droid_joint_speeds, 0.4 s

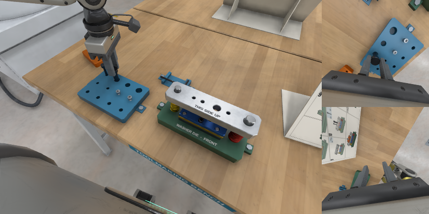R joints 135 80 -107 132 -66 105 119, 280 -300 217, 1 0 -100, -91 -42 -1, 41. L joints 116 60 -126 108 99 -74 144, 420 299 74, 0 0 -100, -98 -20 0, 25. Torso joints 402. Base. Head 20 54. Camera 108 25 405, 55 20 -81, 34 -94 0

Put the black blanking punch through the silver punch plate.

[0.00, 0.00, 0.00, 0.00, 0.00, 0.00, 0.00, 0.63, 0.25, -0.06, 0.31, 0.02, 0.28, -0.44, 0.11, 1.00, -0.001, 0.000, 0.000, 0.000, 0.00, 0.00]
